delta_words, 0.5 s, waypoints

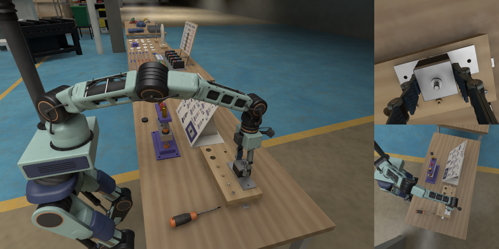R 231 606 647, 0 100 0, 25 0 -97, 55. Base. Camera 699, 0 53 85, 100 0 0

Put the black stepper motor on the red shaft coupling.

R left 14 up 74 away 11 tipaway 0 close 12
